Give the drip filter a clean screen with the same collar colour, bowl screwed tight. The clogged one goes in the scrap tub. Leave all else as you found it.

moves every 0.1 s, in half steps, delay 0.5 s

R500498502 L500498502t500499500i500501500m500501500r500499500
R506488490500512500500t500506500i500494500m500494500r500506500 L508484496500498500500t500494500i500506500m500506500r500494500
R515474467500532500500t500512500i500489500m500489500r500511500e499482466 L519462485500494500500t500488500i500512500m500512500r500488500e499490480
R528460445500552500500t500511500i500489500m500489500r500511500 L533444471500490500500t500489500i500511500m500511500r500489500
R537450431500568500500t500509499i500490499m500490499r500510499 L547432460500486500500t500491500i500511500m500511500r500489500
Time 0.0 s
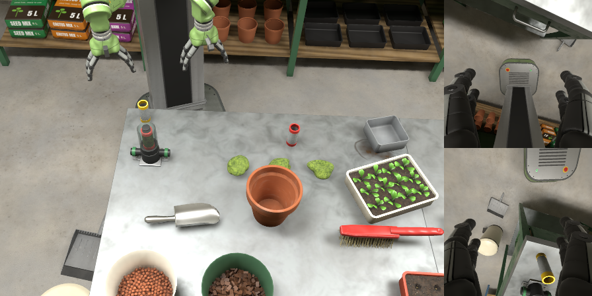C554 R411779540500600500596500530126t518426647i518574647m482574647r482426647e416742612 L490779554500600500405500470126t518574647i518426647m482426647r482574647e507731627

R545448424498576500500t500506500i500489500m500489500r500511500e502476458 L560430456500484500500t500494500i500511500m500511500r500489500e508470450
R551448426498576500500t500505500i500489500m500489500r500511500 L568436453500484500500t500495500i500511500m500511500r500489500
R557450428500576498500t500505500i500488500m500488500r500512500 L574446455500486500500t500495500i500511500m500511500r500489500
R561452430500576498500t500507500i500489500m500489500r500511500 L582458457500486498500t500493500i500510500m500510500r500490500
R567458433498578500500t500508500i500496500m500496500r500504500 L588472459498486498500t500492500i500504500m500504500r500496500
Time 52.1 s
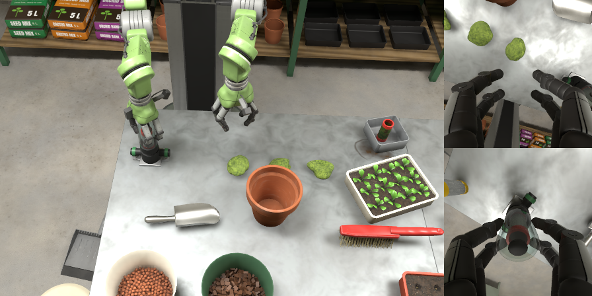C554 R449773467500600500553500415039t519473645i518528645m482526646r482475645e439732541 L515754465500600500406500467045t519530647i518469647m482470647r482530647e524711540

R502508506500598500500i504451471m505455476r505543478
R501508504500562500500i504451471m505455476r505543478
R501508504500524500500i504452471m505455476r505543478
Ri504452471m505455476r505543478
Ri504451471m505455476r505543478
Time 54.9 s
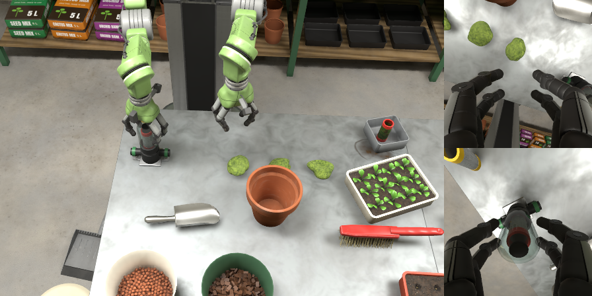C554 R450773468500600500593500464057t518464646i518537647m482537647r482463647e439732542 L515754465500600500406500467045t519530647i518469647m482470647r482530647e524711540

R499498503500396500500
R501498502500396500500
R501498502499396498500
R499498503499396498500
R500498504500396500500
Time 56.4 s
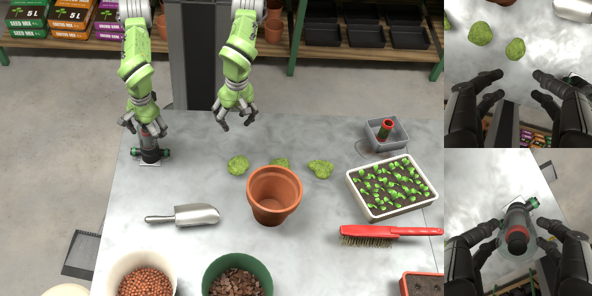C554 R450773468500600501413500550057t518464646i518537647m482537647r482463647e439721544 L515754465500600500406500467045t519530647i518469647m482470647r482530647e524711540

R499498503499402498500t500502501i500497500m500497500r500503500
R499498503500440500500t500508501i500491500m500491500r500508500
R499500503500480500500t500512500i500488500m500488499r500512500
Rt500511500i500488500m500488500r500512500
R499500503500508500500t500509497i500485496m500486496r500514496e501484497 Le500502496
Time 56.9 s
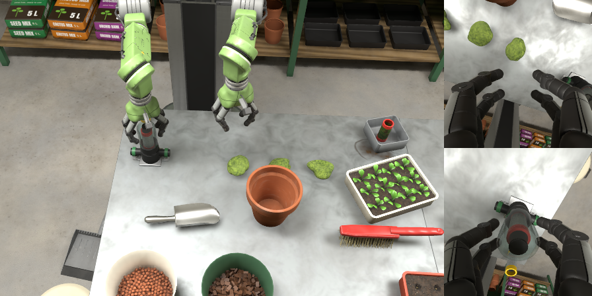C554 R450773468500600501411500455057t518464646i518537647m482537647r482463647e439717544 L515754465500600500406500467045t519530647i518469647m482470647r482530647e524711540

R499502503500544500500t500523491i500466486m500468487r500530487e501492497
R501502502500584500500t500529487i500459480m500461481r500537482
R500500504500602500500t500532485i500456477m500458478r500540479
R499500503500606500500t500534483i500453473m500455475r500544475
R499500503500604500500t499535482i500451471m500454473r500546473
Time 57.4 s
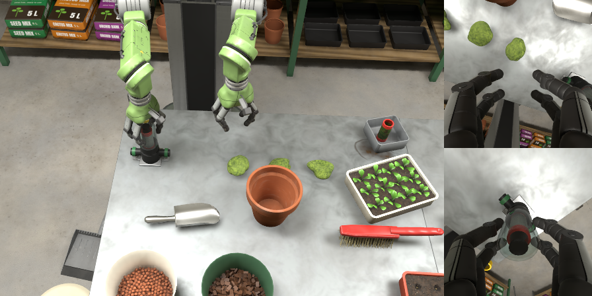C554 R450773468500600500433500426043t518471648i518530648m482529647r482473647e439714544 L515754465500600500406500467045t519530647i518469647m482470647r482530647e524711540

R499498503501604502500t499535483i500451472
R499498503501604502500 L499498503
R499498503498604501500
R497498503498604501500
R497498503500604500500
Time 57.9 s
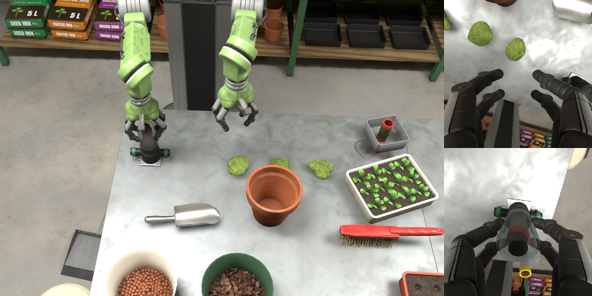C554 R450773468501600500400501498039t519473646i518528646m482526646r482474646e439716544 L515754465500600500406500467045t519530647i518469647m482470647r482530647e524712540

R497498503500604500500
R497498503500606500500
R498500505500604500500
R496500506502604499500
R496500506502604499500
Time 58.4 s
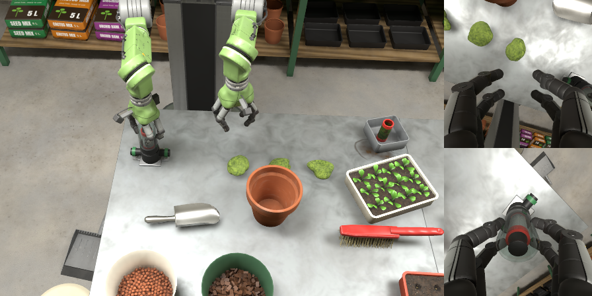C554 R450774468500600500443500582039t519473646i518528646m482526646r482474646e439721544 L515754465500600500406500467045t519530647i518469647m482470647r482530647e524712540

R496500506500604500500
R497500508500604500500
R497500508502604499500
R499500507502606499500
R499500507500606500500
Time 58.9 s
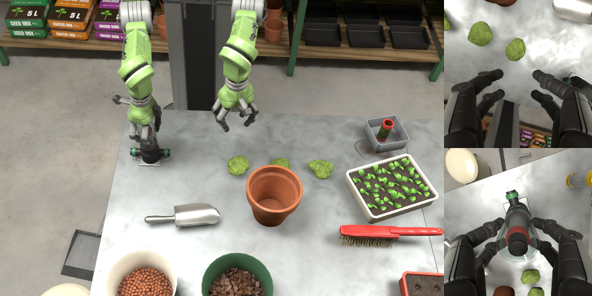C554 R450774467500600500538500592039t519473646i518528646m482526646r482474645e439725543 L515754465500600500406500467045t519530647i518469647m482470647r482530647e524712540

R499500509500604500500
R499500509502604499500
R499500509502604499500
R501500508500604500500
R501500508500604500500i501451472m501454474r501545474
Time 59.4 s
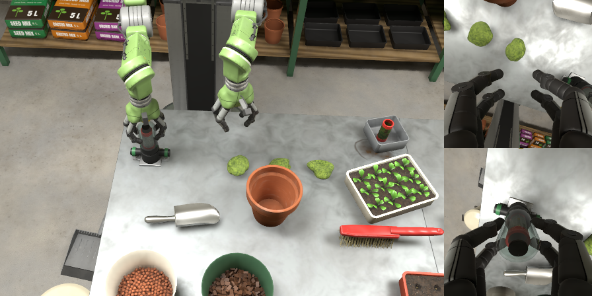C554 R450774467500600500598500518039t519473646i518528646m482526646r482475645e439729542 L515754465500600500406500467045t519530647i518469647m482470647r482530647e524712540

R500500506500604500500
R500500506500604500500
R502500506500604500500
R502500506500604500500
R502500506499604498500
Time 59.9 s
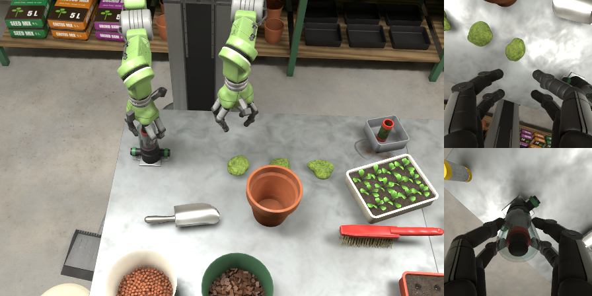C554 R449774467500600500569500428039t519473646i518528646m482526646r482475645e439732542 L515754465500600500406500467045t519530647i518469647m482470647r482530647e523712540

R501500504500604500500i501451472m501454474r501545474
R501500504500596500500i501451471m501454474r501545474
R501500504500560500500i501451471m501454474r501545474
Ri501451471m501454474r501545474
R501500504500504500500i501451471m501454474r501545474
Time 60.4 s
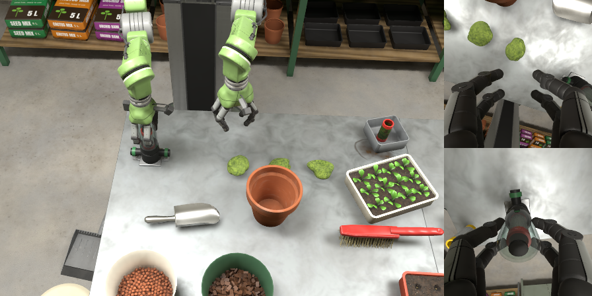C554 R449774468500600500477500403039t519473646i518528646m482526646r482475645e439734541 L515754465500600500406500467045t519530647i518469647m482470647r482530647e523712540

Ri501451471m502454474r502545474
Ri502451471m502454474r502545474
Rt499527489i501461481m501463483r501536483
Rt500510497i501485496m501486496r501514496
R501498502t500499500i500500501m500500501r500500501
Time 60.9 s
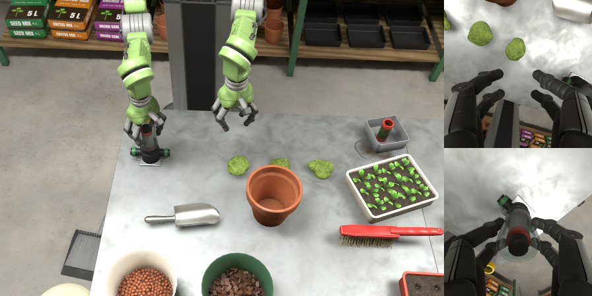C554 R450774468500600500429500430039t519473646i518528646m482526646r482475645e439735541 L515754465500600500406500467045t519530647i518469647m482470647r482530647e524712540

Rt500499500i500501500m500501500r500499500
R501498502t500499500i500501500m500501500r500499500
Rt500499500i500501500m500501500r500499500
R499496503500492500500t500495500i500504500m500505500r500494500
R500496504500454500500t499492500i500506500m500508500r500491500
R500496504500416500500m500508500r500492500
R501496502500400500500t499497500i500503500m500504500r500496500
R499498503500396500500i500501500
R500498504500396500500
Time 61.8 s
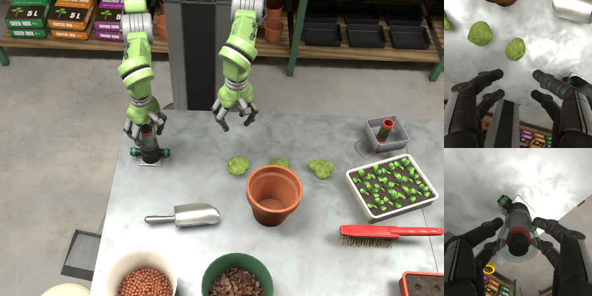C554 R450774468500600500429500430045t519470646i518531647m482530646r482471646e440735540 L515754465500600500406500467045t519530647i518469647m482470647r482530647e524712540

R499498503499396498500
R499498503500396500500
R499498503500396500500
R501498502500396500500t500500501
R501498502500398500500
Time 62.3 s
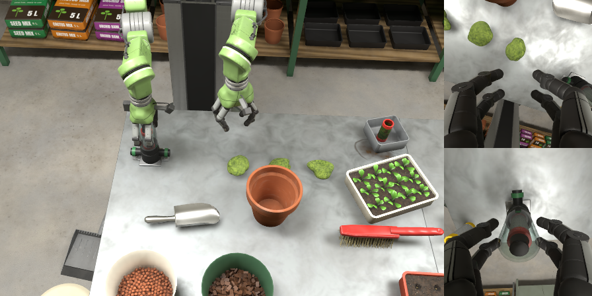C554 R450774468500600500503500400057t518463646i518536647m482537646r482464646e440734541 L515754465500600500406500467045t519530647i518469647m482470647r482530647e524712540

R499498503500396500500
R500498504500396500500
R500498504500396500500
R499498503500396500500
R501498502500396500500
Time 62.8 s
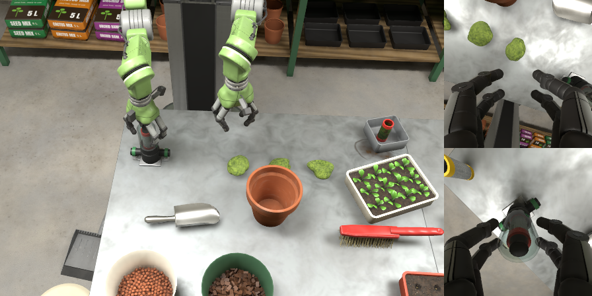C554 R450774468500600500585500448058t518463646i518536647m482537646r482464646e439732542 L515754465500600500406500467045t519530647i518469647m482470647r482530647e524712540

R501498502500396500500
R499498503500396500500
R499498503500396500500
R499498503500396500500
R500498504499396498500
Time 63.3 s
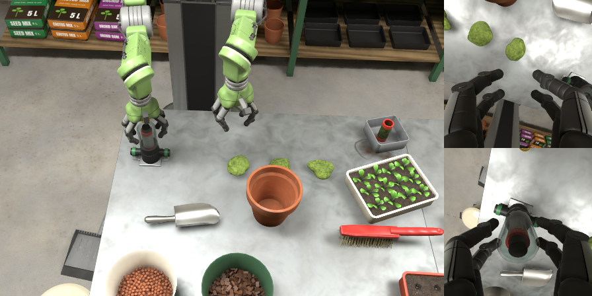C554 R450774468500600500590500543058t518463647i518536647m482537646r482464646e439729542 L515754465500600500406500467045t519530647i518469647m482470647r482530647e524712540

R500498504499396498500
R501498502500396500500
R501500502498396501500
R499500503500398500500
R500498504500396500500
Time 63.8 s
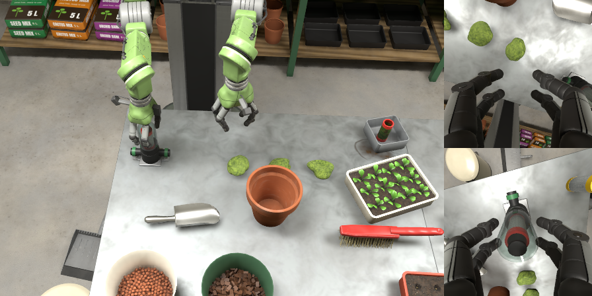C554 R450774468500600501513499599058t518463647i518536647m482537646r482464646e439726543 L515754465500600500406500467045t519530647i518469647m482470647r482530647e524712540

R499496503500396500500
R500498504500396500500
R501498502499396498500
R501500502499396498500
R499498503500396500500
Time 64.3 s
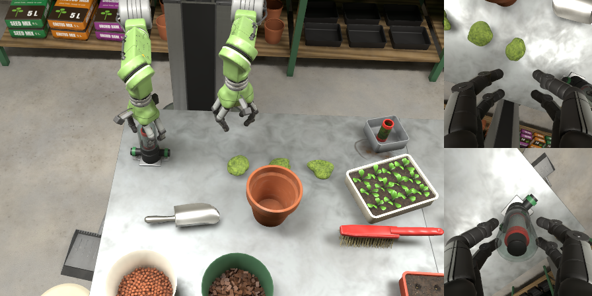C554 R450774468500600501425499566058t518463647i518536647m482537646r482464646e439722544 L515754465500600500406500467045t519530647i518469647m482470647r482530647e524712540

R499498503500398500500
R501498502500404500500t500503500i500497500m500497500r500502500
R499498503500440500500t500509500i500492500m500492500r500508500
R500500504500480500500t500512500i500488500m500488500r500512501
R499500503t500512500i500488500m500488500r500512500
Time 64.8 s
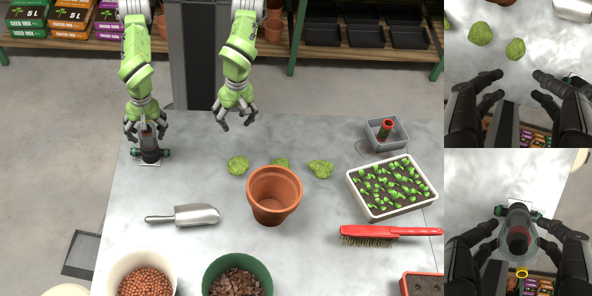C554 R450774468500600500404500473058t518463647i518536647m482537646r482464646e439718544 L515754465500600500406500467045t519530647i518469647m482470647r482530647e524712540

R499502503500508500500t500502499i500498499m500499500r500501500
R499502503500544500500t500515495i500478493m500481494r500518494
R499502503500584500500t500530487i500459481m500461482r500537482
R499502503500602500500t500538481i500448470m500450471r500548472
R499500503500604500500i500450471m500452473
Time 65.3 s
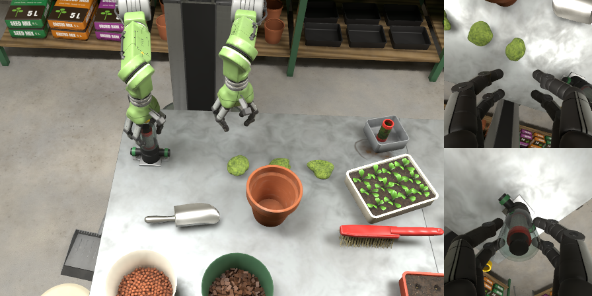C554 R450774468500600500433500425044t518471647i518531647m482530647r482472647e439715544 L515754465500600500406500467045t519530647i518469647m482470647r482530647e524712540

R499500503498604501500
R499500503498606501500
R499500503500606500500r500546474
R497500503500604500500
R497500503500604500500
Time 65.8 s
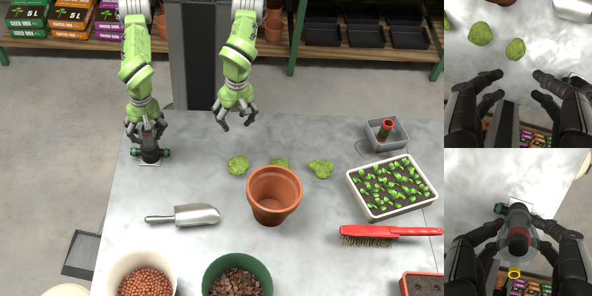C554 R450774468500600501402500478039t519473646i518528646m482526646r482474645e439718544 L515754465500600500406500467045t519530647i518469647m482470647r482530647e524712540

R497500503500604500500
R497500503500604500500
R498500505500604500500
R496500506500604500500
R496500506500606500500
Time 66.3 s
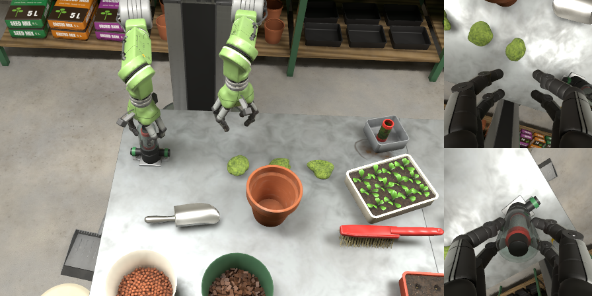C554 R450774468500600500429500570039t519473646i518528646m482526645r482474645e439722544 L515754465500600500406500467045t519530647i518469647m482470647r482530647e524712540

R496500506500606500500
R497500508502604499500
R497500508502604499500
R499500507502604499500
R499500507501604502500
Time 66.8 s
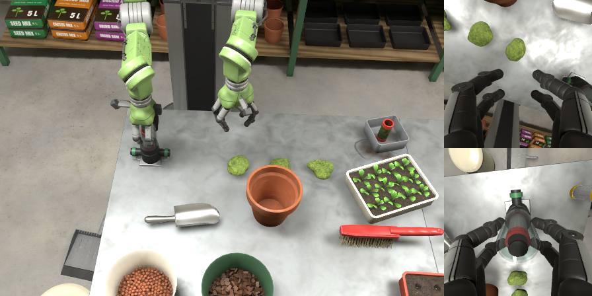C554 R450775467500600500520500598039t519473646i518528646m482526645r482474645e439726543 L515754465500600500406500467045t519530647i518469647m482470647r482530647e524712540

R499500507500604500500
R499500509500604500500
R499500509502604499500
R501500508502606499500
R501502508500604500500
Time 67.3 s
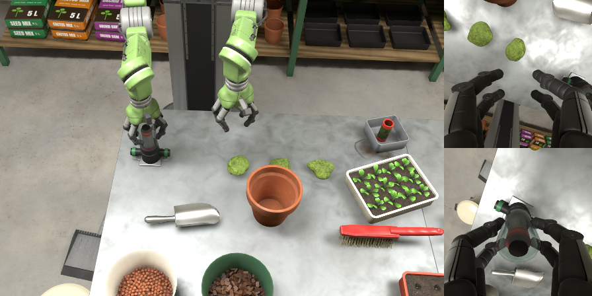C554 R450775467500600500593500537038t519474646i518528646m482526646r482474645e439730542 L515754465500600500406500467045t519530647i518469647m482470647r482530647e524712540

R501502508500604500500
R500502506502604499500i501451472m501453473r501546473
R502502506502604499500i501451472m501453473r501546474
R502502506500604500500
R502502506500604500500
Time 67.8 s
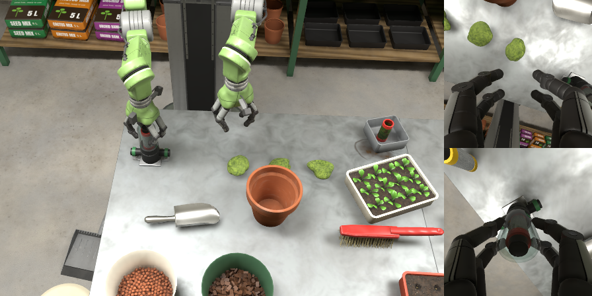C554 R450775467500600500581500442038t519474646i518528646m482526645r482475645e439733542 L515754465500600500406500467045t519530647i518469647m482470647r482530647e523712540

R501502504500602500500i501451472m501453473r501546474
R501502504500588500500i501451472m501453473r501546474
R501502504500570500500i501451472m501453473r501546474
R501502504500554500500i501451472m501453473r501546474
R501502504500540500500i501451472m501453473r501546474
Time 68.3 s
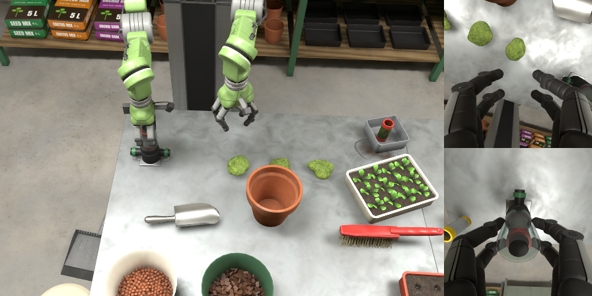C554 R449775468500600500496500400038t519474646i518528646m482526645r482475645e439735541 L515754465500600500406500467045t519530647i518469647m482470647r482530647e523712540

R500502504500524500500i501451473m501453473r501545474
Ri501451473m502453473r502545475
Ri502452473m502452473r502545475
Ri502452473m502453473r502545475
Rt499528488i501461482m501462482r501536483
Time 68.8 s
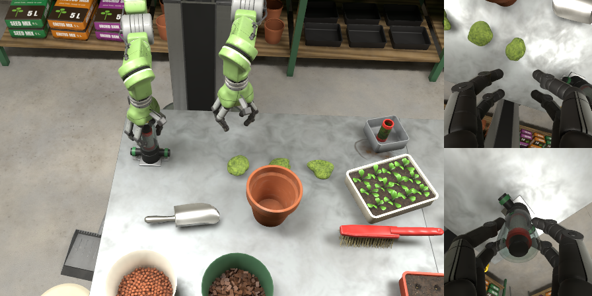C554 R450775468500600500435500424038t519474646i518528645m482526645r482475645e440736541 L515754465500600500406500467045t519530647i518469647m482470647r482530647e524712540

R500500504500508500500t500510497i501485496m501486496r501514496
R500500504500504500500t500499500i500500501m500500501r500500501
R500502504500502500500t500499500i500501500m500501500r500499500
R500498504500502500500t500499500i500501500m500501500r500499500
R500478504t500499500i500501500m500501500r500499500
R499452503t500495500i500504500m500505500r500494500
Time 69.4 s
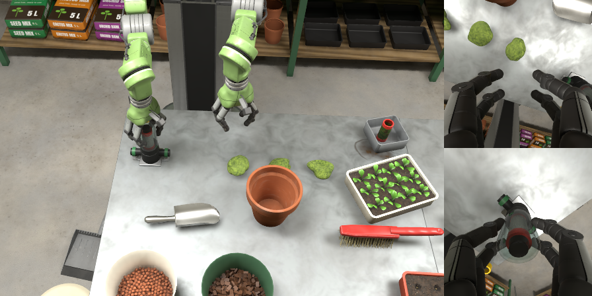C554 R450775468500600500433500426038t519473646i518528645m482527646r482475645e440736541 L515754465500600500406500467045t519530647i518469647m482470647r482530647e524712540

R499428503499500498500t500487500i500511500m500512500r500486500
R500418504t499482500i500516500m500516500r500479500
R500414504t499484500i500516500m500516500r500482500
R501416504r500490500
R501432502
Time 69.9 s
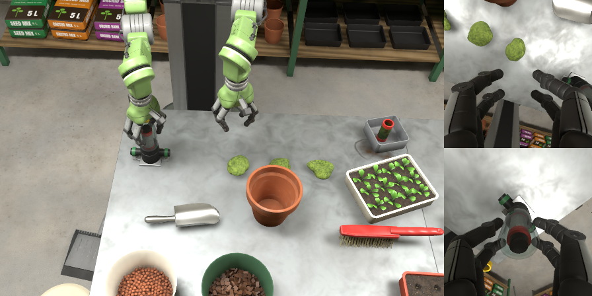C554 R450772468499600500433500426045t519470646i518531646m482530646r482471646e440735541 L515754465500600500406500467045t519530647i518469647m482470647r482530647e524712540

R501454502m500502500
R498474501
hold
hold
hold
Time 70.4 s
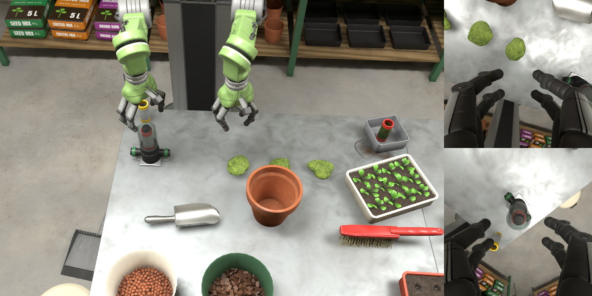C554 R450751468500600500433500426084t518450646i518549646m482549646r482450646e440718539 L515754465500600500406500467045t519530647i518469647m482470647r482530647e524712540

hold
hold
hold
hold
hold
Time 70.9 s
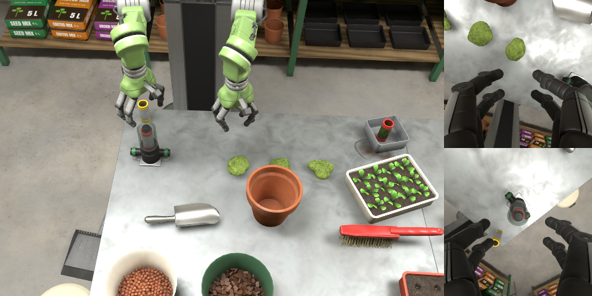C554 R450747468500600500433500426085t518449646i518550646m482550646r482450646e440712539 L515754465500600500406500467045t519530647i518469647m482470647r482530647e524712540

hold
hold
hold
hold
hold
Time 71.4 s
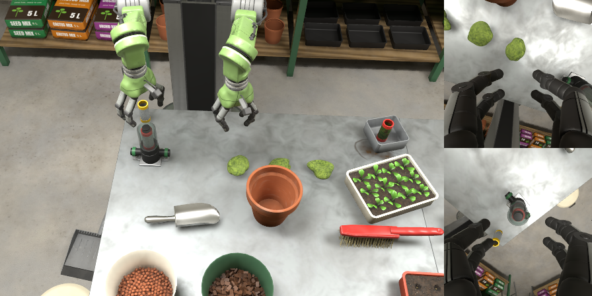C554 R450747468500600500433500426085t518449646i518550646m482550646r482450646e440712539 L515754465500600500406500467045t519530647i518469647m482470647r482530647e524712540

done
